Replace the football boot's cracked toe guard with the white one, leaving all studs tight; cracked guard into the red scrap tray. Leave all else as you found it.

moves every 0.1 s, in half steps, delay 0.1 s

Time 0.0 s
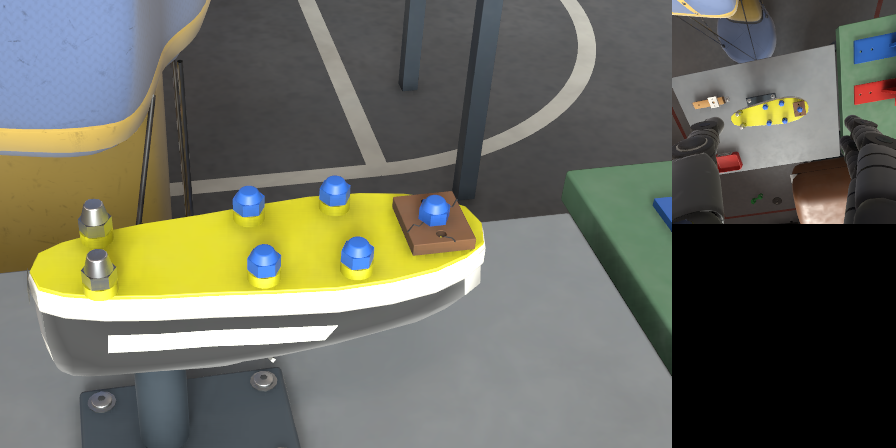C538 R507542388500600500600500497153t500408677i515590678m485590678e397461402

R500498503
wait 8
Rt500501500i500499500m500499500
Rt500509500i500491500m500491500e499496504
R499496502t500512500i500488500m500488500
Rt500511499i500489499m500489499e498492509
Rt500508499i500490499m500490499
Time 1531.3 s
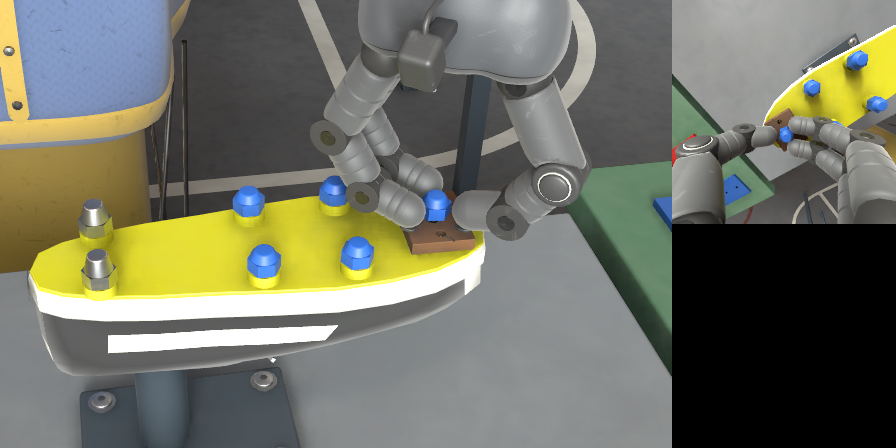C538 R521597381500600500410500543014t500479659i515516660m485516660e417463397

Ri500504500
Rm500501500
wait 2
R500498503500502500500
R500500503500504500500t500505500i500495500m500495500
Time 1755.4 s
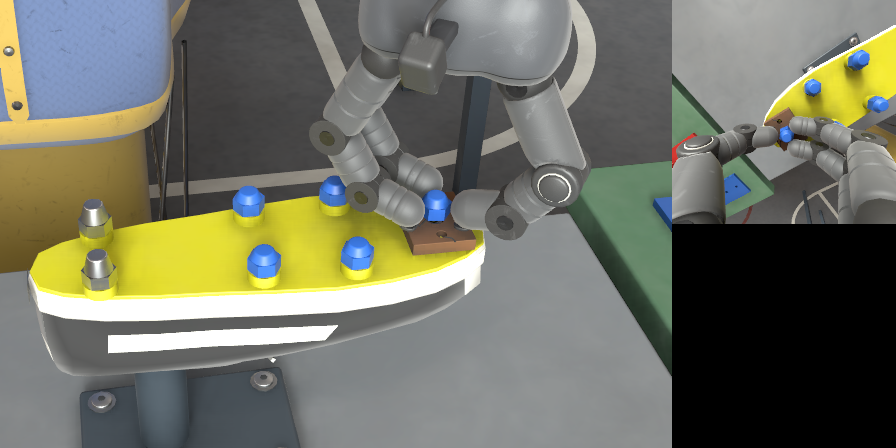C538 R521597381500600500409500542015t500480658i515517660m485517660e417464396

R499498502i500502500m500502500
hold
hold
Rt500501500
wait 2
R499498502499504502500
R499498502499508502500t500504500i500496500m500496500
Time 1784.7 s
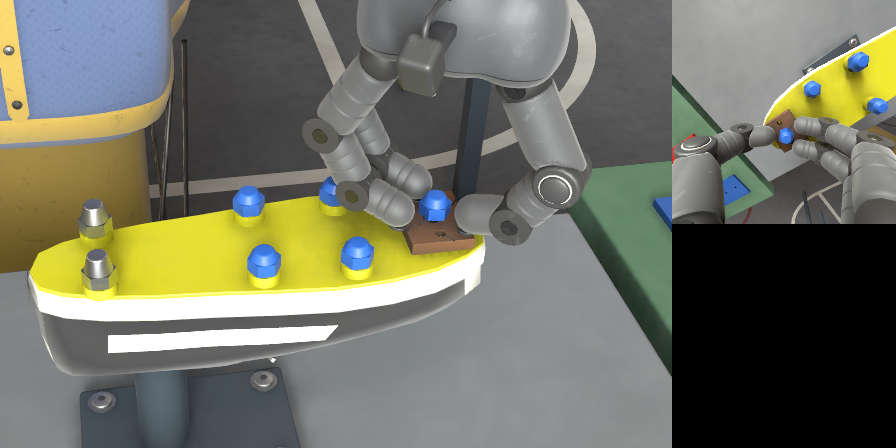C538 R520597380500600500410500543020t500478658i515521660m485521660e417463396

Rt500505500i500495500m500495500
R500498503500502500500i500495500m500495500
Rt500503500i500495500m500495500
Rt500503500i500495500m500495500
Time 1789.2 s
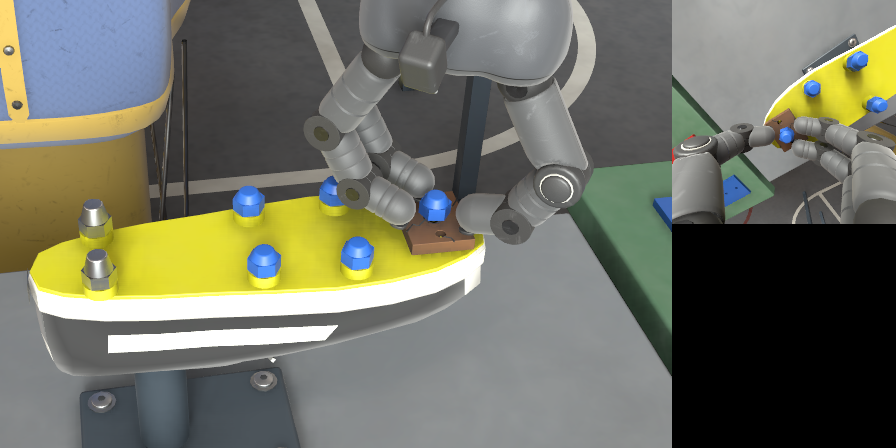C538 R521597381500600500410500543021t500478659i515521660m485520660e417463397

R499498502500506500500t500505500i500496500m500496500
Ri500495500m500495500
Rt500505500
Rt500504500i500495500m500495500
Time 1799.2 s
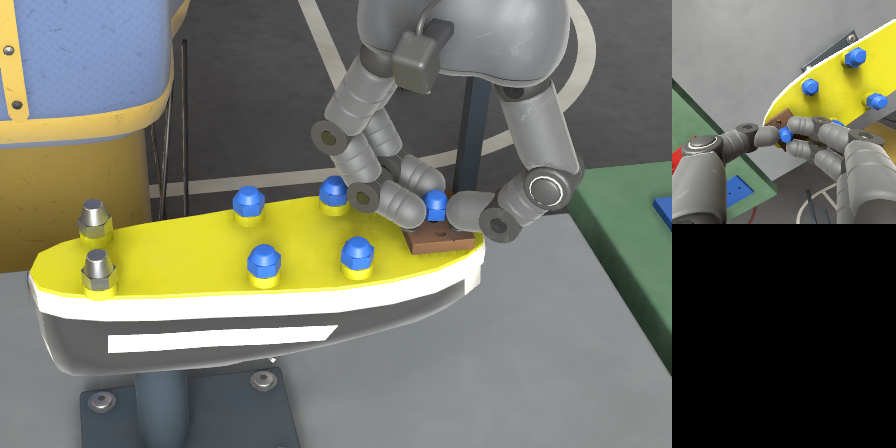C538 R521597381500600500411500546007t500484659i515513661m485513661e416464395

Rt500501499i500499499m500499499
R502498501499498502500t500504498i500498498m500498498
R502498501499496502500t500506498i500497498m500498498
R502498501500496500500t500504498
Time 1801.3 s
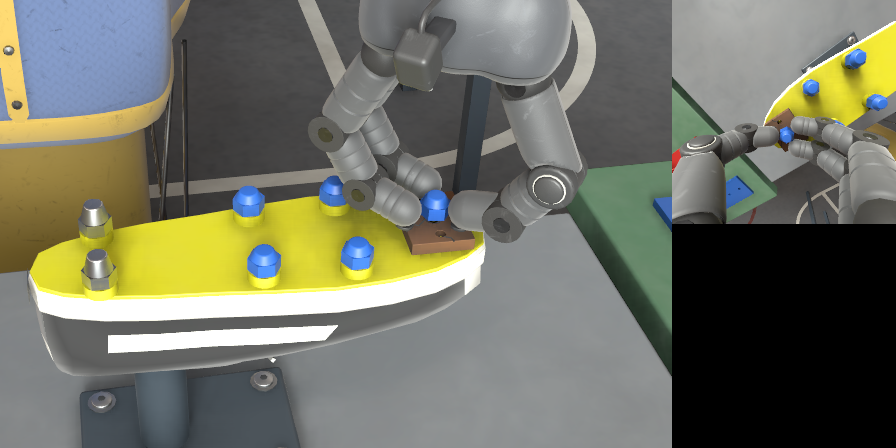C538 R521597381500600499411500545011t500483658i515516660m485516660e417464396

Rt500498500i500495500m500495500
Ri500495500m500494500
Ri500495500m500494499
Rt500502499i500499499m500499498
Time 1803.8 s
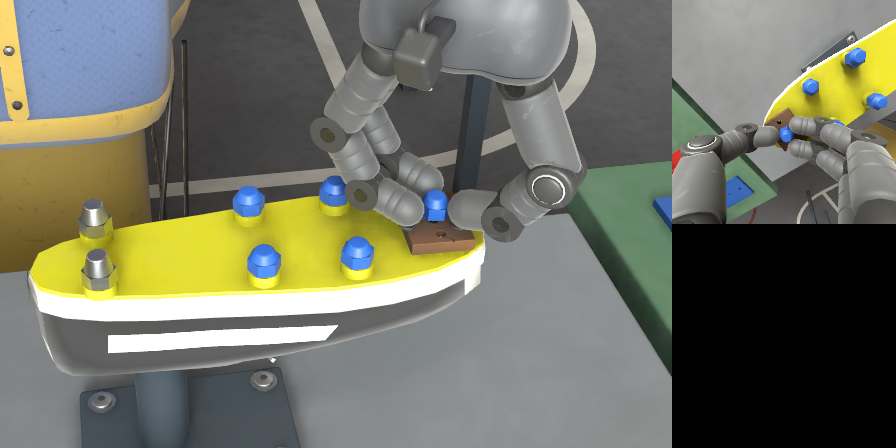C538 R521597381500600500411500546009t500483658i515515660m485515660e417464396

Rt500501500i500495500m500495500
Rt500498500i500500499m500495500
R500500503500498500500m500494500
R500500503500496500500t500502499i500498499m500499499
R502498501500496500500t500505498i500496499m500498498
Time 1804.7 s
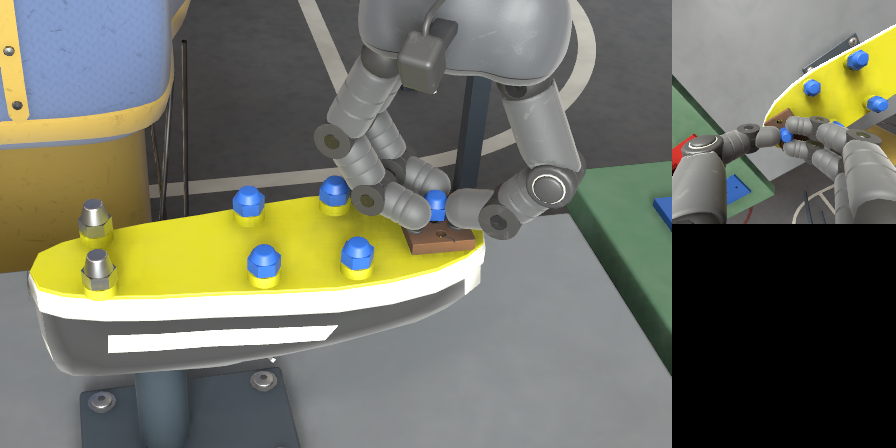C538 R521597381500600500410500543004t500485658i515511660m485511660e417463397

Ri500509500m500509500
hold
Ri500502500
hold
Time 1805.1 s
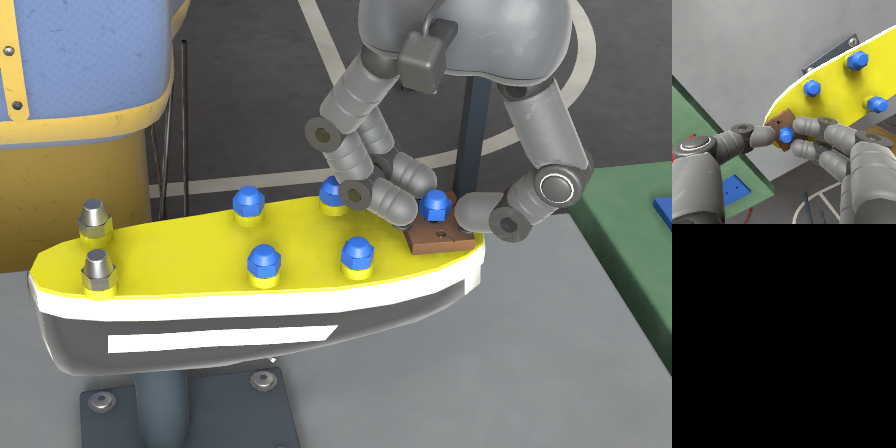C538 R521597381500600500410500543019t500478658i515520660m485520660e417463397

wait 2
R500498503500504500500
R500498503500506500500t500505500i500496500m500496500
Rt500506500i500495500m500495500
R500498503500502500500i500495500m500495500
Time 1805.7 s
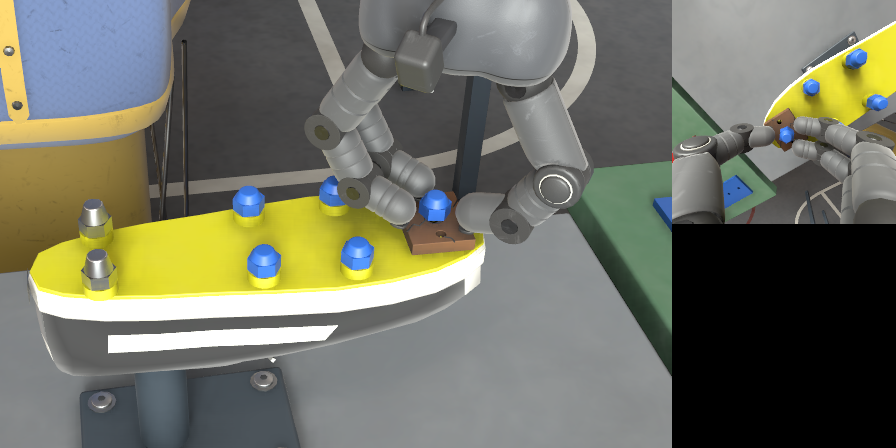C538 R521597381500600500411500545017t500480658i515519660m485519660e417464396

Rt500503500i500495500m500495500
Rt500503500i500495500m500495500
Ri500495500m500495500
Rt500498500i500499500m500495500
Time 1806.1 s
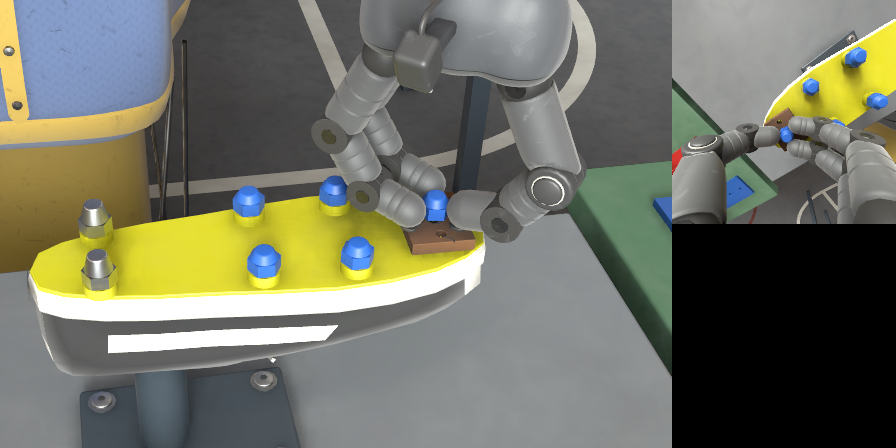C538 R521597381500600500411500546007t500484658i515514660m485514660e417464396

Rt500498500m500495500
R499498502500498500500t500500499i500499500m500499500
R499498502500496500500t500503499i500497499m500499499
R500498503500496500500m500499498
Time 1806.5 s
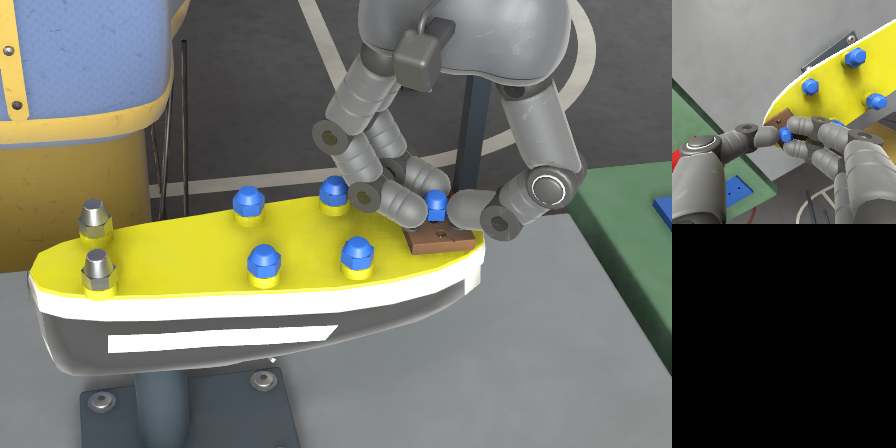C538 R521597381500600500411500545006t500483658i515513661m485511661e417464396

R500498503500496500500
Rt500500499i500500499m500499500
Rt500498500i500501500m500501501
Rt500497500i500503500m500502501
Rt500496500i500504500m500504500
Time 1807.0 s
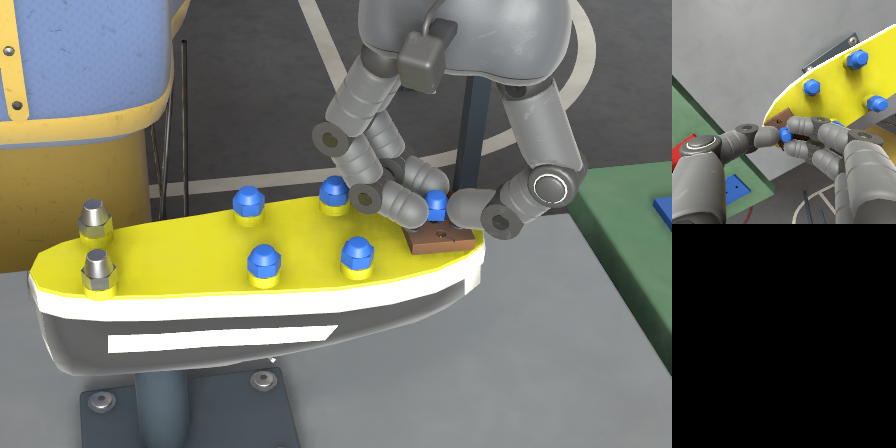C538 R521597381500600500410500543007t500483658i515513660m485511661e417464396

Rt500495500i500505500m500505500
Ri500507500m500509500
Ri500505500m500507500
hold
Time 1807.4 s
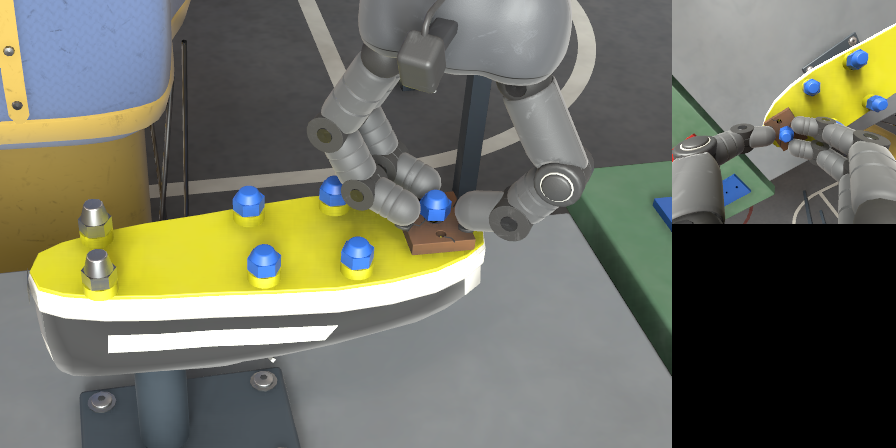C538 R521597381500600500410500543018t500478658i515519660m485518661e417464396

hold
hold
R500498500500502500500
R500498500500506500500t500505501i500495500m500495500
Rt500506501m500494500
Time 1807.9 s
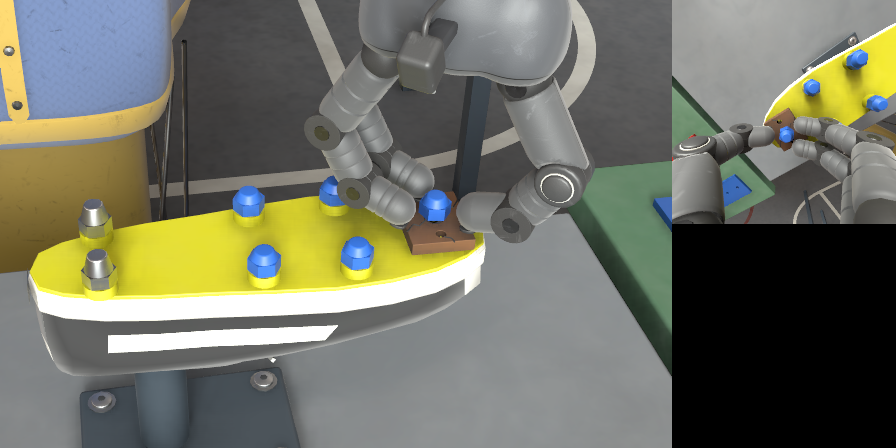C538 R521597381500600500410500544021t500478658i515521660m485521661e417464396

R499498502498504499500i500495499m500494499
Rt500504500i500495500m500494500
R500498503500500500500t500503500i500495500m500494500
Rt500500499i500495500
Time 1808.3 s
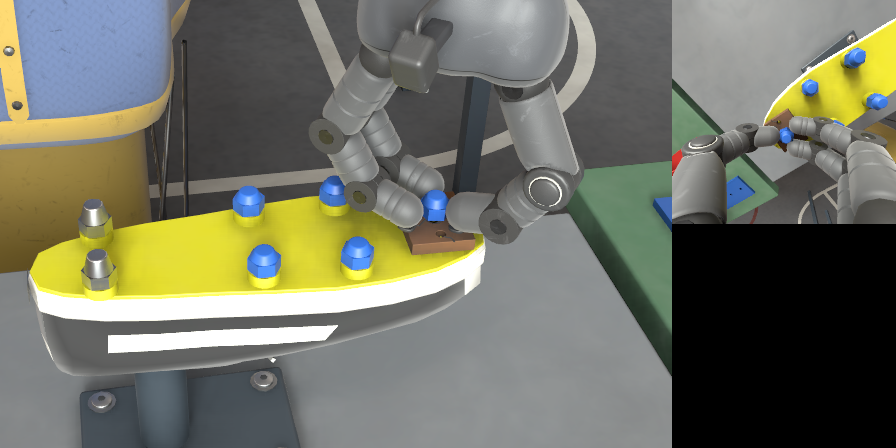C538 R521597380500600500411501546008t500484659i515514660m485514661e416464396

Rt500498499i500495500m500494499
Rt500501499i500499500m500498499
R499498502500498500500t500503499i500499499m500497498
R502498501500496500500t500505498i500498498m500496498
R502498501500496500500t500505497i500497497m500496497
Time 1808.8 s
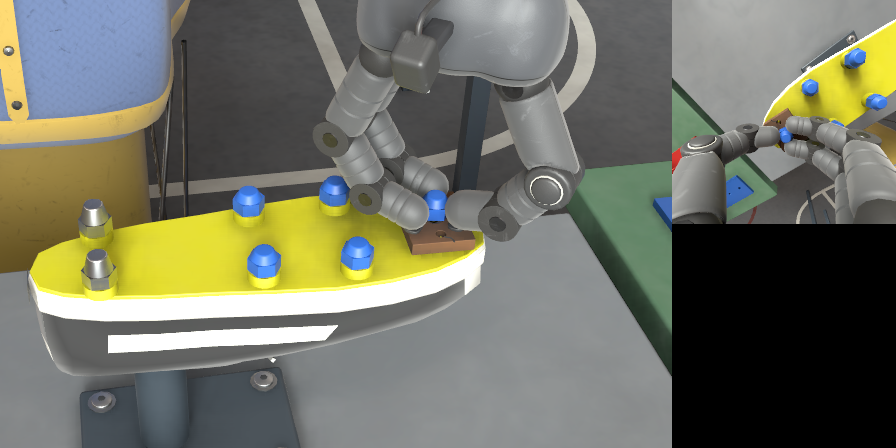C538 R521597381500600500411500545004t500485658i515511660m485511661e416464396

R500498503500496500500t500503498i500498498m500497498
Rt500501500i500499500m500499500
R499498502499498502500t500498501i500501501m500501501
Rt500497500i500502500m500502500
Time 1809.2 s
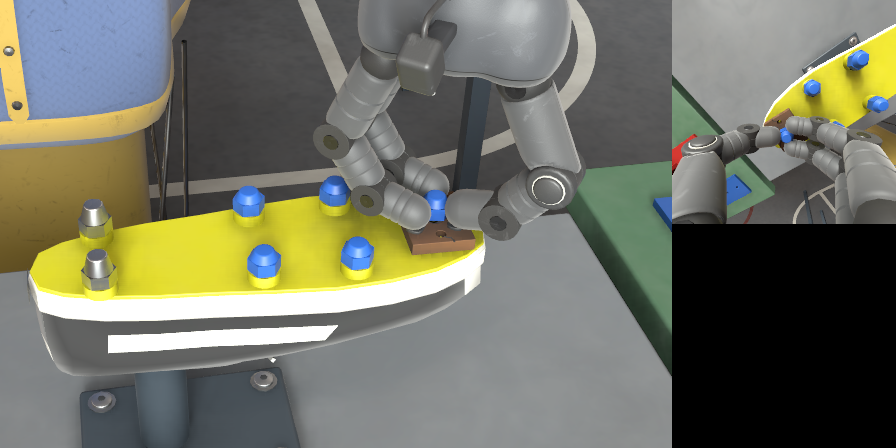C538 R521597381500600500410500543005t500484658i515511660m485512661e417464396

R500498503t500496500i500504500m500504500
Rt500495500i500505500m500505500
Rt500495500i500509500m500510499
R499498502t500497500i500507500m500508499
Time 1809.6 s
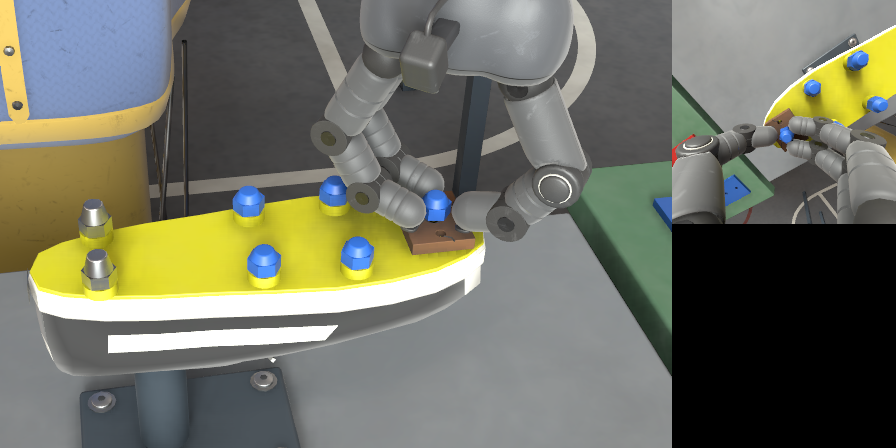C538 R521597381500600500410500543014t500480659i515516660m485516661e417464397

Rt500499500i500504500m500504500
hold
Rm500499500
hold
R500498503500504500500
R500498503500506500500t500504500i500497500m500497500
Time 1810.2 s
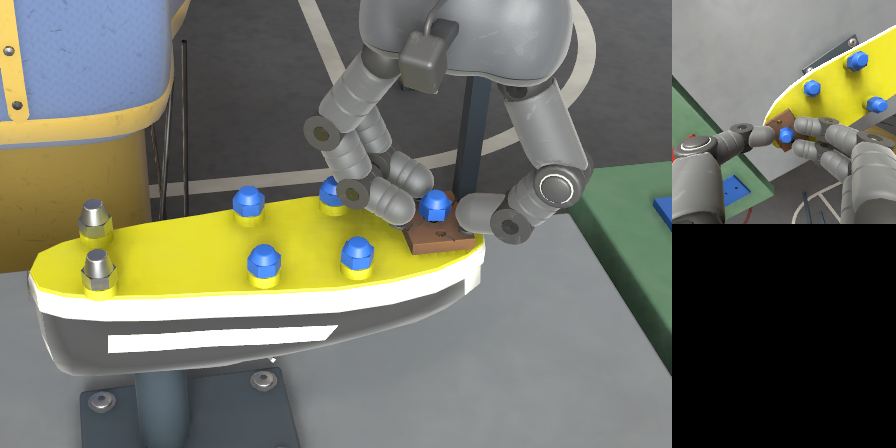C538 R521597381500600500410500544021t500478658i515521660m485521660e417464396

R499498502500506500500t500505500i500495500m500495500
Ri500495500m500495500
Rt500503500i500495500m500495500
Rt500503500i500495500m500495500
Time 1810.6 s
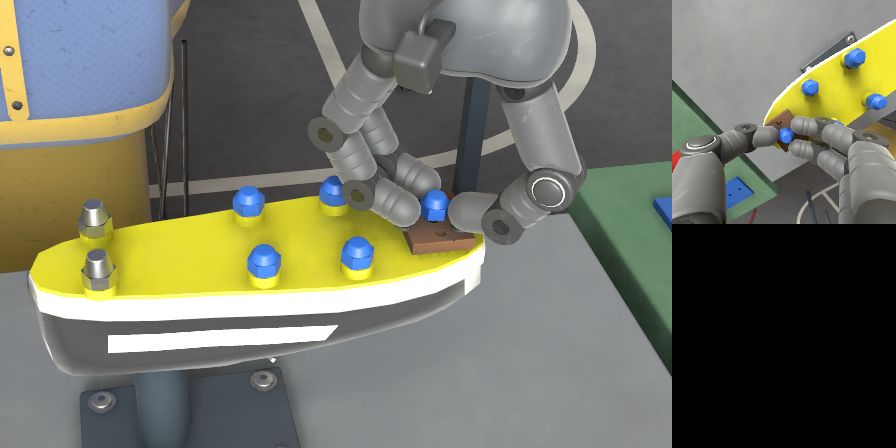C538 R520597381500600500411500546012t500482658i515516660m485516660e417464396

Rt500503500i500495500m500495500
Rt500499500i500495500m500495500
Ri500495500m500495500
Ri500500499m500494500
R502498501498496499500t500503499i500500499m500499499
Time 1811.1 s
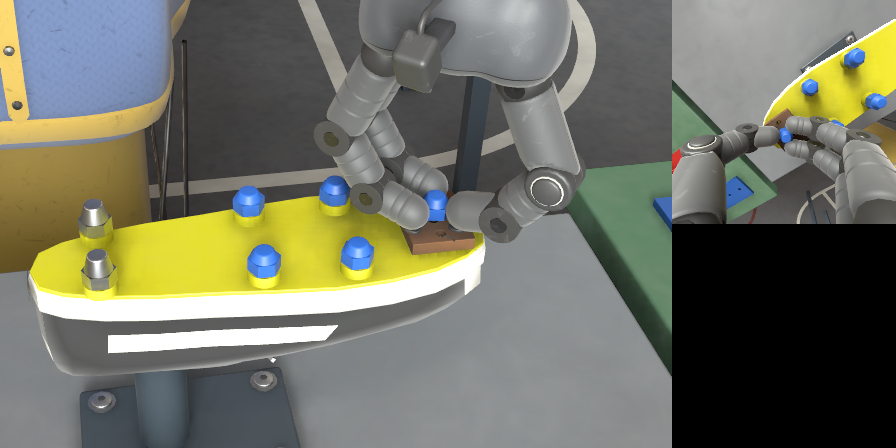C538 R520597381500600500411500546006t500483659i515511661m485511661e417464396

R502498501500494500500t500505498i500499499m500499498
R502498501500494500500i500497499m500498498
Rt500500499i500499500m500498500
Rt500497501i500501500m500499501
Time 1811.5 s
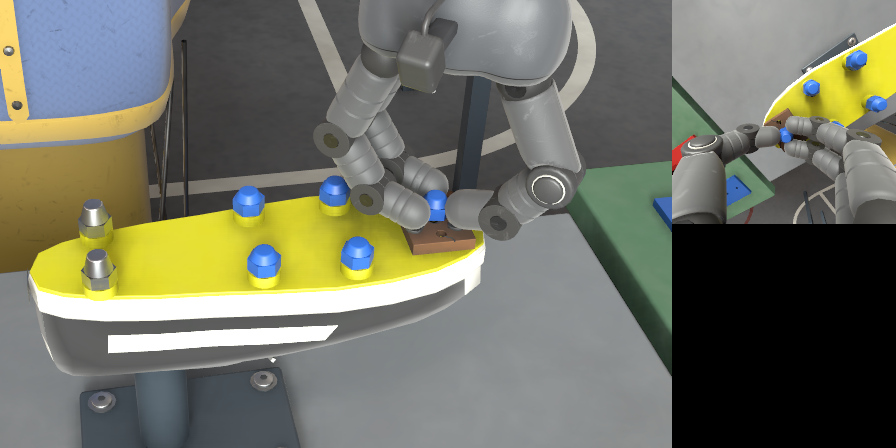C538 R521597381500600500410500543004t500485658i515511660m485511661e417464396

Rt500496501i500502500m500501501
Rt500495500i500504500m500503500
Rt500495500i500505500m500504500
Rt500495500i500509500m500511499
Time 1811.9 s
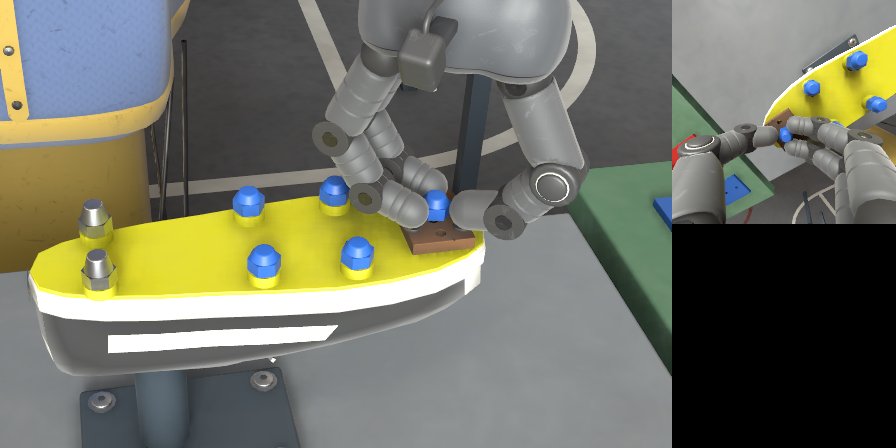C538 R521597381500600500410500543010t500481659i515513660m485512661e417464396

Rt500499500i500506500m500511499
Rm500508499
Rm500501500
Rm500498500
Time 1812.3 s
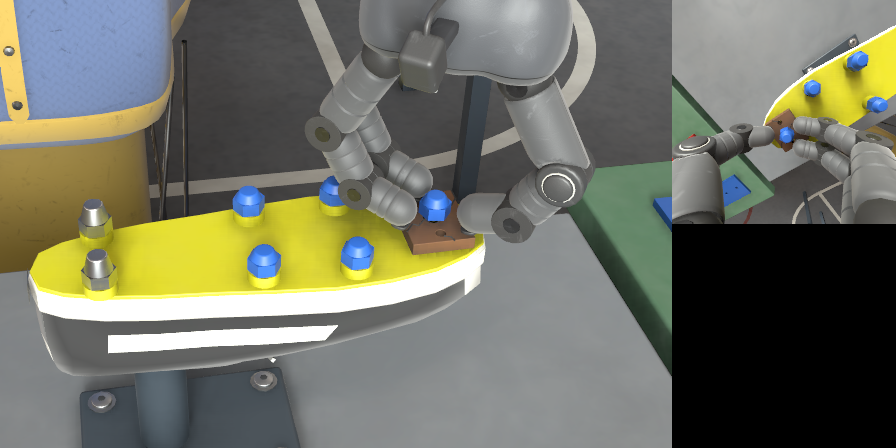C538 R521597381500600500410500543022t500478659i515520660m485523660e417464396

hold
R499498502500504500500
R499498502500508500500t500503500i500496500m500497500
Rt500505500i500495500m500495500
Ri500495500m500495500
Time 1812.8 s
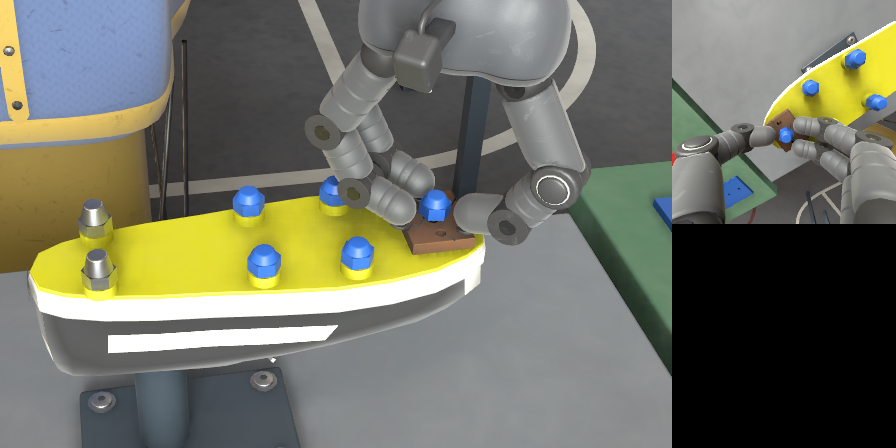C538 R521597380500600500411500546016t500480659i515518660m485519660e417464396

Rt500504500i500495500m500495500
Rt500503500i500495500m500495500
Rt500503500i500495500m500495500
Rt500499500i500495500m500495500
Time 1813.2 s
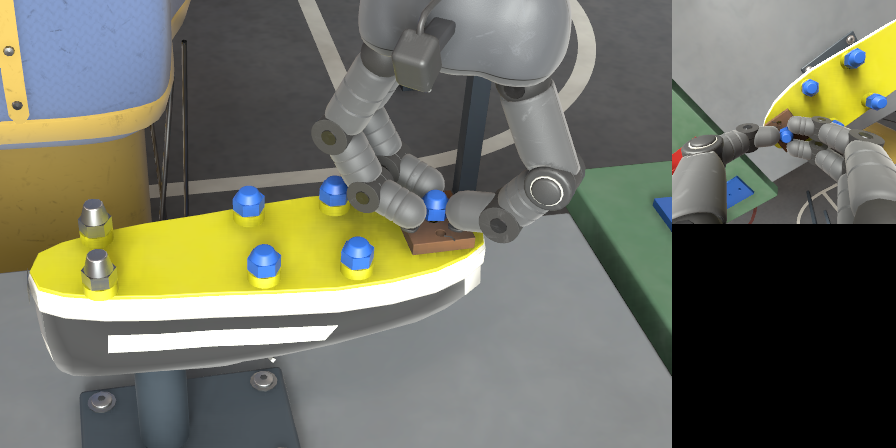C538 R521597381500600500411500546006t500484659i515512660m485514661e417464396

Ri500498500m500494500
Ri500500499m500494499
R500500503500496500500t500503499i500498499m500499499
Rt500505498i500497498m500499498
R502498501500496500500m500498498
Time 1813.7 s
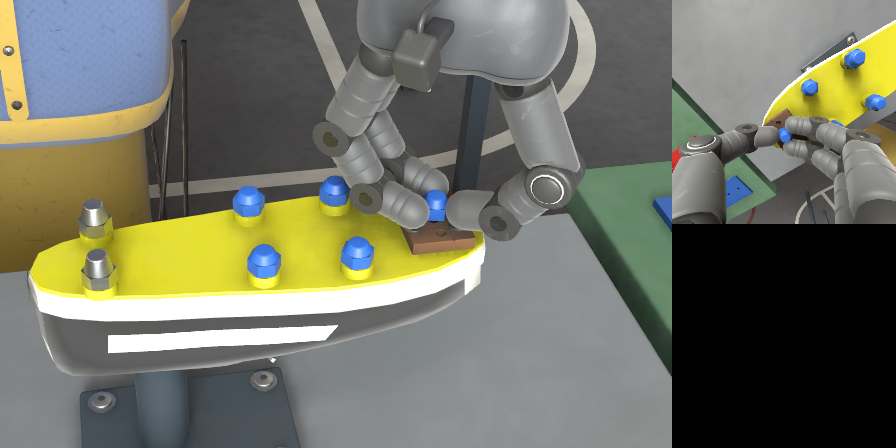C538 R520597381500600500410500544005t500484659i515510660m485511661e416464396

R500498503500496500500t500501500i500499500m500499500
Rt500497501i500501501m500500501
Rt500496500i500503500m500501500
Rt500495500i500504500m500503500
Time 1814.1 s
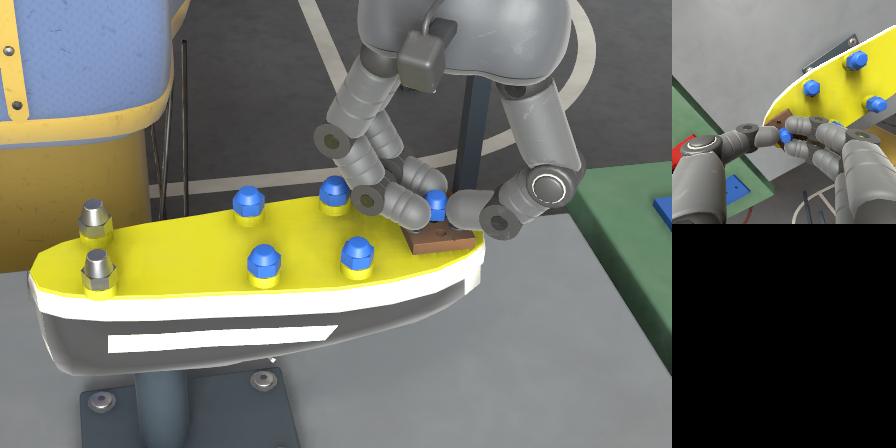C538 R520597381500600500410500543006t500483659i515511661m485512661e417464396

Rt500495500i500505500m500505500
Rt500495500i500510500m500511500
Rt500499500i500507500m500510500
Rm500508499
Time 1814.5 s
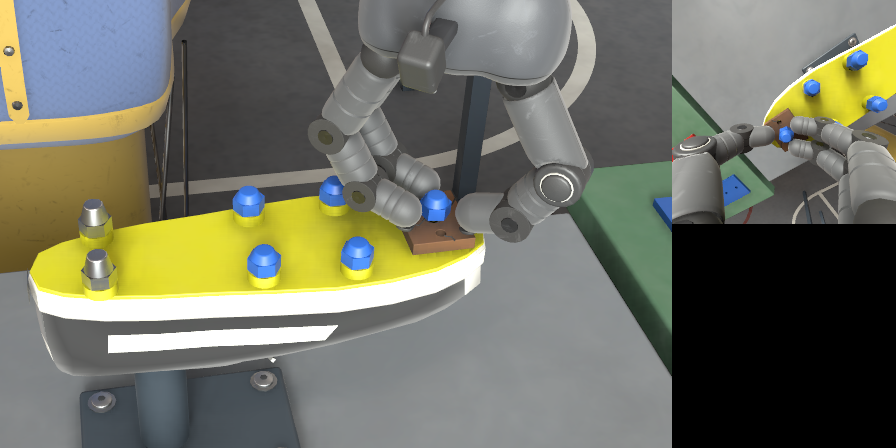C538 R521597381500600500410500543019t500477659i515518660m485519661e417464396

Rm500501500
Rm500498500
hold
R500498500500504500500
R500498500500506500500t500503500i500496500m500496500
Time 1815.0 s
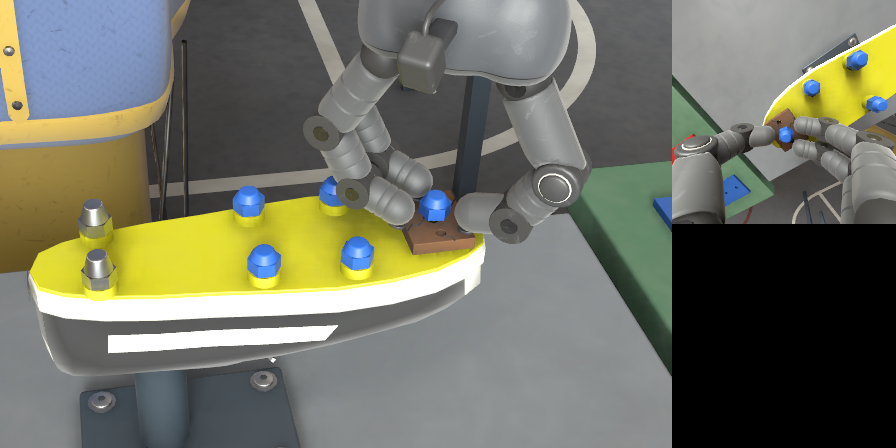C538 R521597381500600500410500544021t500478659i515521661m485521660e417464396

R499498502500506500500t500505500i500494500m500495500
Rm500494500
Rt500504500i500494500m500494500
Rt500503500i500494500m500494500
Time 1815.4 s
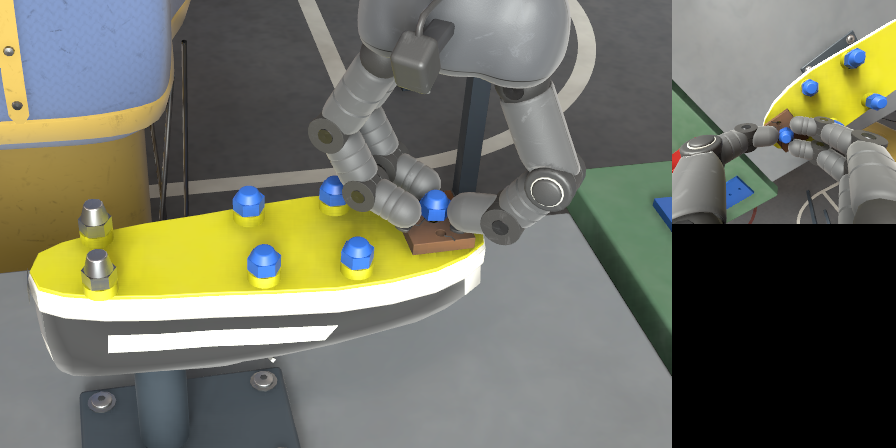C538 R520597381500600500411500546010t500483659i515515661m485515661e416464396

Rt500503500i500494500m500494500
Rt500498499i500494499m500494499
Rt500500499i500499499m500499499
R502498501500498500500t500503498i500499498m500498498
R502498501500496500500t500505498i500498498m500498498
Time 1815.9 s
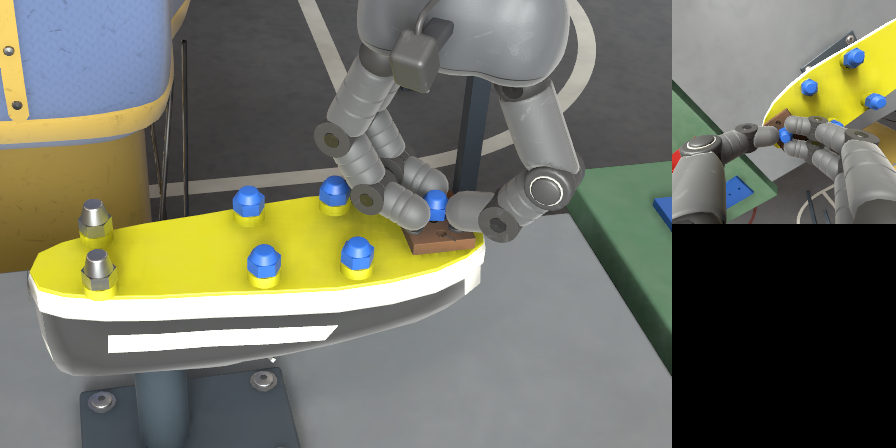C538 R520597381500600500411500546006t500483659i515510661m485511661e416464396

R502498501498496499500t500505497i500497498m500496497
R500498503498496499500t500503498m500497498
R500496503500496500500t500501500i500499500m500499500
Rt500499500i500501500m500501500
